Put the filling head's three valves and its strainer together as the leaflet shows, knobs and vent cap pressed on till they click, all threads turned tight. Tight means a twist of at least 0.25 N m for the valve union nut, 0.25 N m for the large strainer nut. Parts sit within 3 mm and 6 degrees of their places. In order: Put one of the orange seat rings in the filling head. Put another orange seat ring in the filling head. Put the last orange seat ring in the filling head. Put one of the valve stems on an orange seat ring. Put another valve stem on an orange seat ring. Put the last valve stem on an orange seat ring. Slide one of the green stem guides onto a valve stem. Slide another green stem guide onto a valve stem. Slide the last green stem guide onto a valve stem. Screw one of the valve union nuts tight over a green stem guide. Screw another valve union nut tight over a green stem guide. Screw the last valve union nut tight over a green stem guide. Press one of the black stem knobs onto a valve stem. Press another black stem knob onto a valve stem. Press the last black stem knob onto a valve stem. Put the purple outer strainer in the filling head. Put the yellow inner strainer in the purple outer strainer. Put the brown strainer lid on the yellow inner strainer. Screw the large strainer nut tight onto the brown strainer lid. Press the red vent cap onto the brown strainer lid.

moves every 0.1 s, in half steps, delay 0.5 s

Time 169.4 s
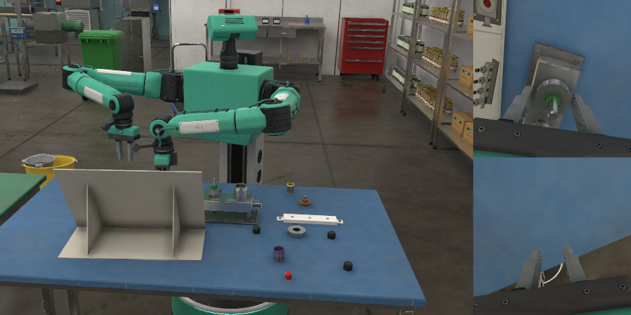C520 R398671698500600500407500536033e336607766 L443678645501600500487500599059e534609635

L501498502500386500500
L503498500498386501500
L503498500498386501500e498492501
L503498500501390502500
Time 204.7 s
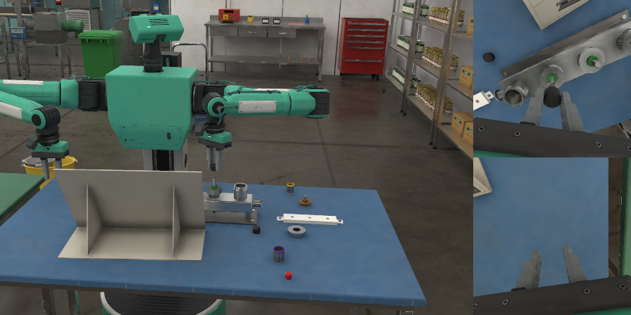C520 R347671647500600500400500508033e268607696 L485658642500600500423500564025e572607678

L498516501
L500522503
L501522502
hold
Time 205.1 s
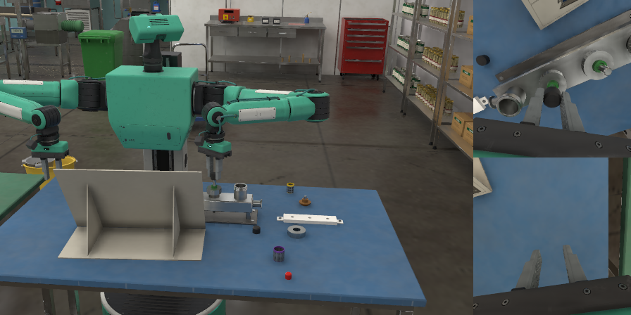C520 R347671647500600500400500508033e268607696 L485666642500600500423500564025e572610677

hold
hold
L501506502
L501500502
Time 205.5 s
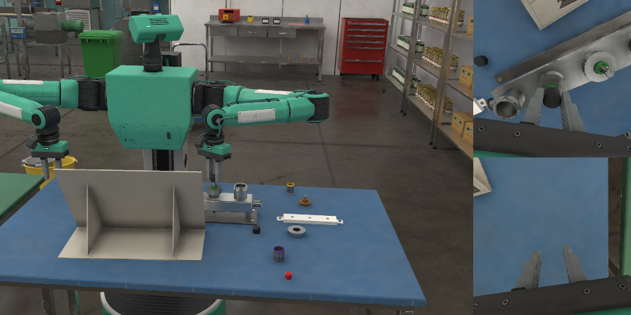C520 R347671648500600500400500508033e268607696 L485668642500600499423501564025e572611677

L501494502
L500490503
L500490503
L500492503
hold
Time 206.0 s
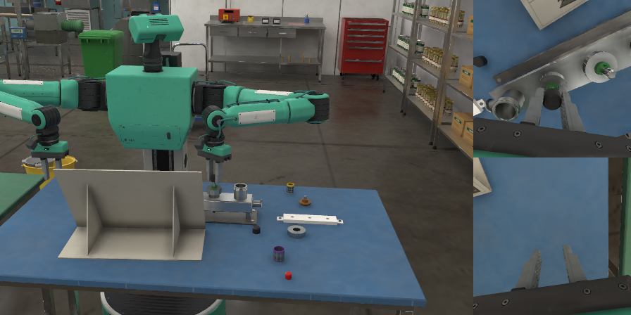C520 R347672647500600500400500508033e268607696 L485668641500600499423500564025e572611677

hold
L500492503500500500523
hold
hold
hold
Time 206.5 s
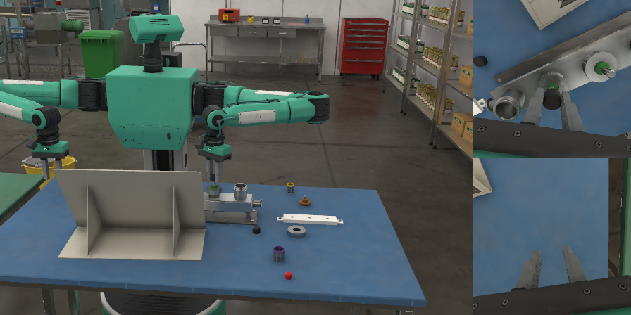C520 R347671647500600500400500508033e268607696 L485668641500600500423500564025e572611677

L504488499
L509462495e502482506
L526450482
L552456462
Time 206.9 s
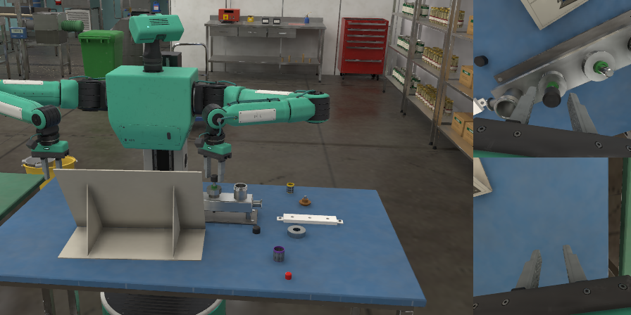C520 R347671648500600500400500508033e268607696 L485667642500600499423500564048e572611677

L569486448
L574526445
L567556450
L563570453
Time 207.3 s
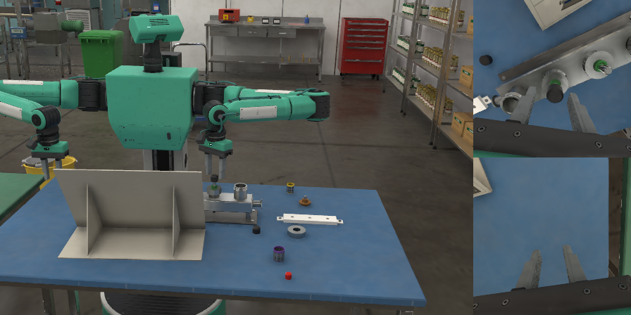C520 R347671647500600500400500508033e268607696 L487662640500600500423500564048e572609678

L557574456
L555576457
L552578459e500514500
L549576462e498512494
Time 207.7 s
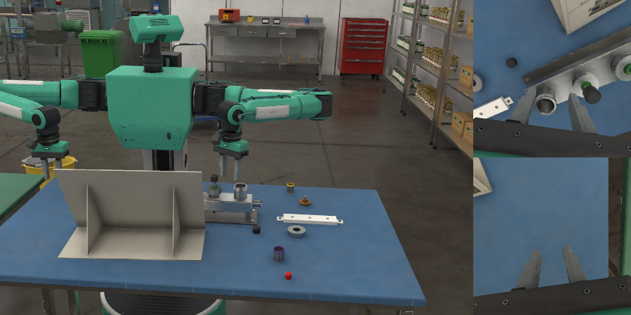C520 R347671647500600500400500508033e268607696 L503664628499600500423499564048e576612686

L541564468e497510492
L530546479e497508492
L514526489
hold
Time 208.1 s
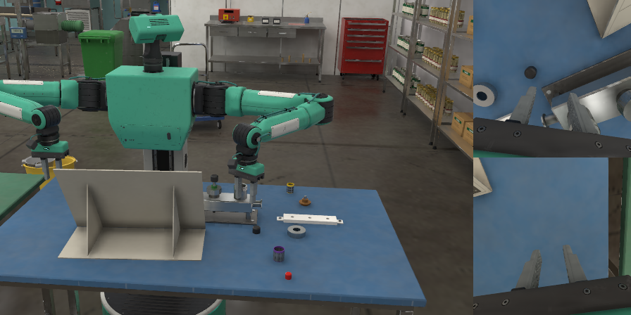C520 R347671647500600500400500508033e268607696 L513678620500600500423500564048e577615688

hold
hold
L501498502
L501502502
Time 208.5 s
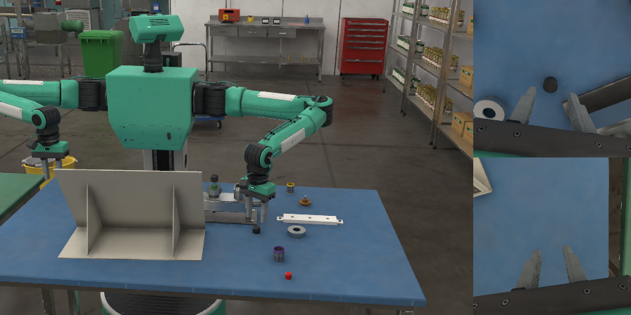C520 R347671647500600500400500508033e268607696 L521691614500600500423500564048e577617687

L500520500
L498538501
L498540501
L498532501
L498518501
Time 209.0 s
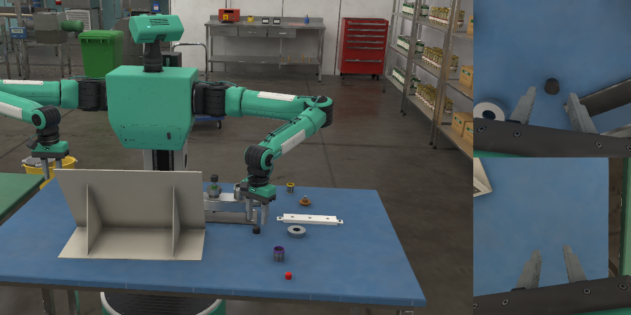C520 R347671647500600500400500508033e268607696 L522692614500600500423500564048e577617687

hold
hold
hold
hold
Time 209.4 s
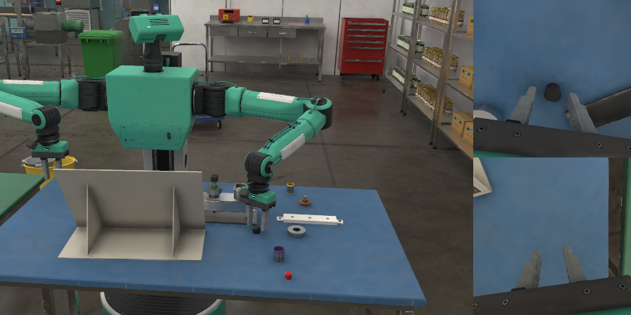C520 R347671647500600500400500508033e268607696 L522698614500600500423500564048e576619686

L501498502500500500462
hold
hold
L498498501
L498494501
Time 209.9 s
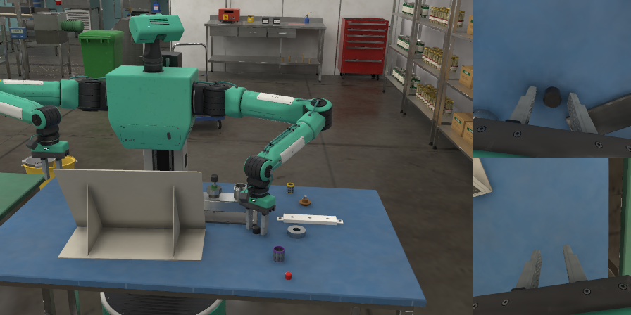C520 R347671647500600500400500508033e268607696 L522701614500600500423500564048e576620686

L498480501
L497460505
L481436512
L463420521
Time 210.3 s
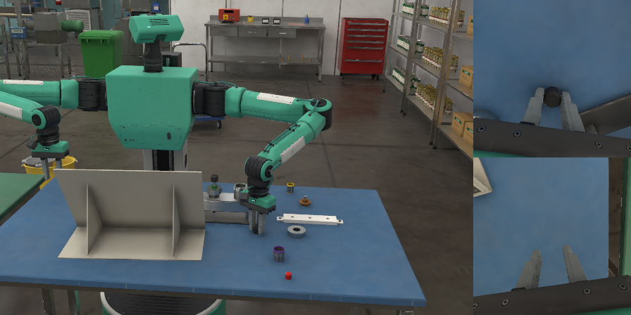C520 R347671647500600500400500508033e268607696 L522701614500600500423500564025e576620686

L448418531
Re502500496 L437422537e493476485
L431424539
L430426540
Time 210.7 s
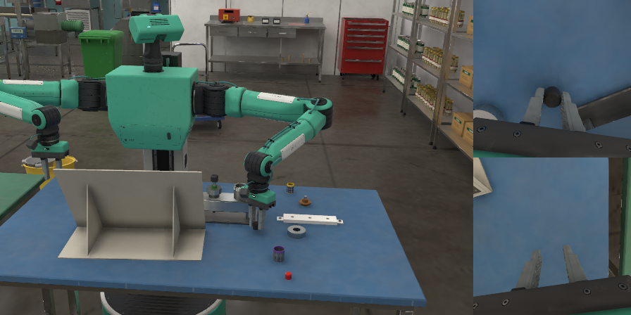C520 R347671647500600500400500508033e268607696 L521695614500600500423500564025e576619686

L431428542
L430430540
L426436542e474472457
L421442545e465466449
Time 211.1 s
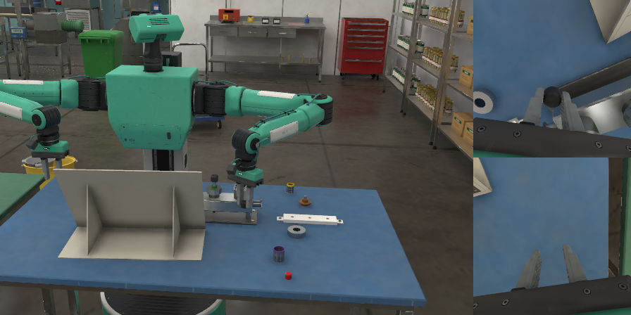C520 R347671647500600500400500508033e268607696 L510678620500600499423501564025e576615686

L416454548e461470444
L410466550e453468437
L411486549
L421502545
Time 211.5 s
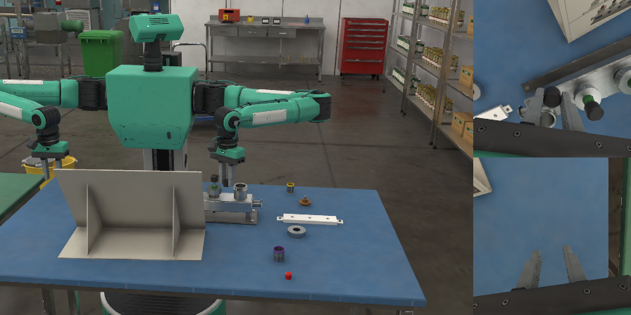C520 R347671647500600500400500508033e268607696 L494663628500600499423500564025e573611680

L439512535
L462514522
L481510512
L495504507500500500500
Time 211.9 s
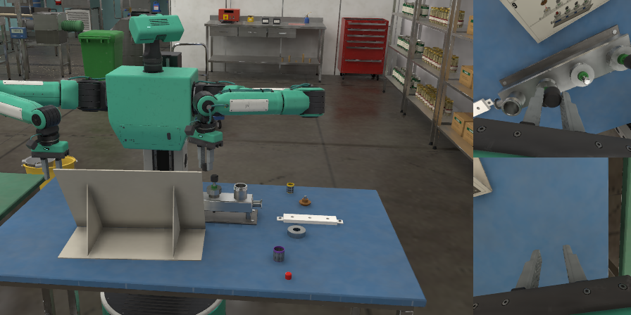C520 R347671647500600500400500508033e268607696 L476655637500600499423501564025e566604669

hold
hold
L499516498
L498534497
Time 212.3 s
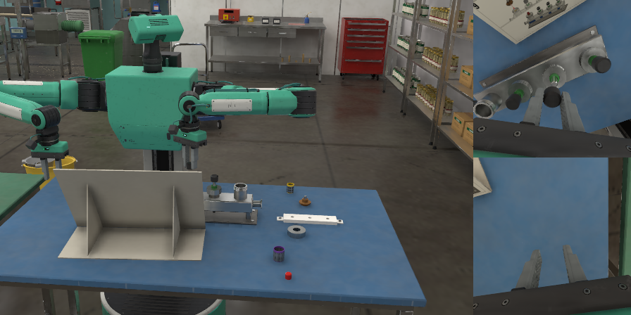C520 R347671647500600500400500508033e268607696 L464657643500600500423500564025e557602659

L500540497
L500536500
L501528502
L500522503
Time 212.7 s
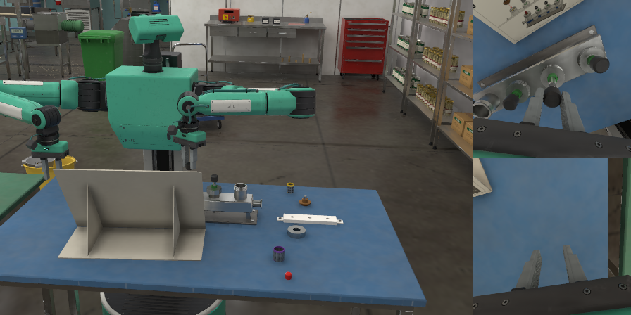C520 R347671647500600500400500508033e268607696 L464658644500600500423500564025e556602658

L500518503e498506497
L501524502e498506497
hold
hold
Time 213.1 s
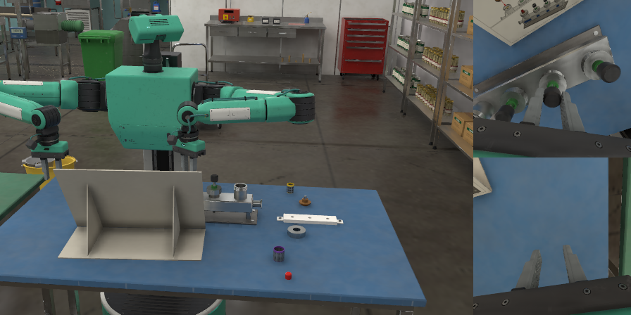C520 R347671647500600500400500508033e268607696 L464666643500600500423500564025e556606656

hold
hold
L502500503
L502490503
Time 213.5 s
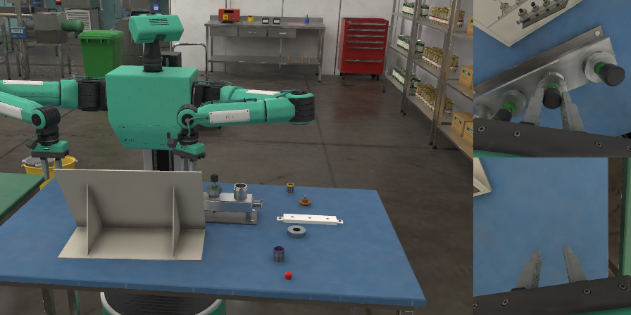C520 R347671648500600500400500508033e268607696 L464668643500600499423501564026e556606656

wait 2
L500492503
hold
L501492502500500500530
hold
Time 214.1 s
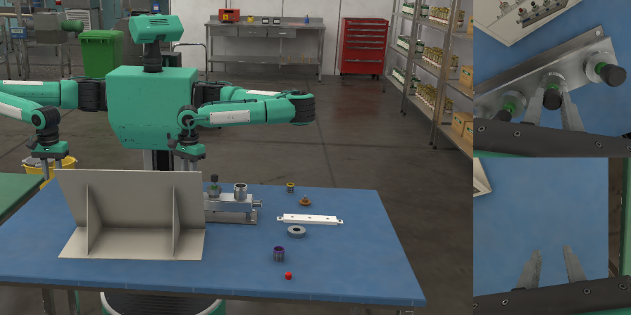C520 R347672647500600500400500508033e268607696 L464668643500600500423500564025e556607656

hold
L500500503
L501498502
L506476498
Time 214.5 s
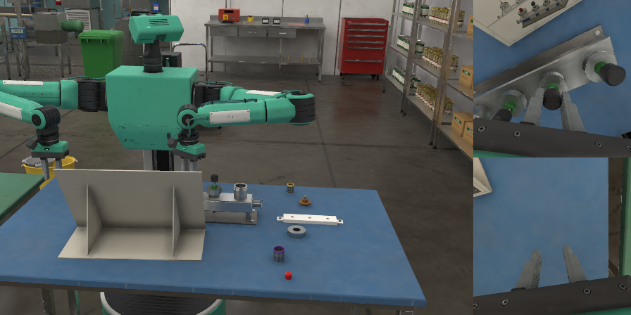C520 R347671647500600500400500508033e268607696 L464668643500600500423500564025e556606656

L516452488
L537448466
L558464444
L574490432
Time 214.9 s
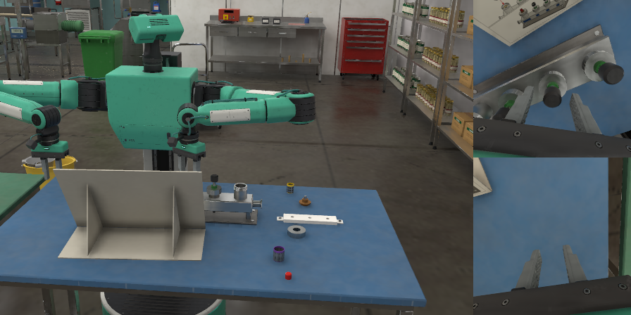C520 R347671648500600500400500508033e268607696 L464667643500600500423500564055e556606656

L574512429e531514537
L574524429e523512530
L573528430
L573532430
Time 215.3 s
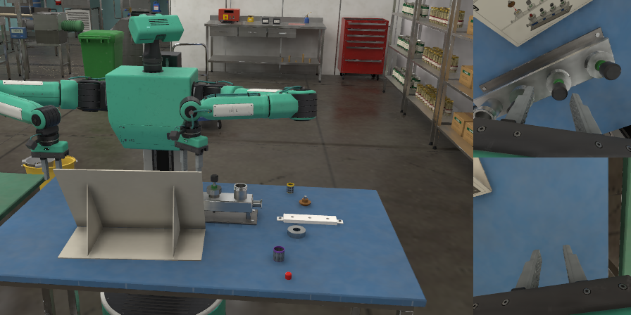C520 R347671647500600500400500508033e268607696 L467660639500600500423500564055e559604660

L573532430
L573532430
L571532429
L571532429
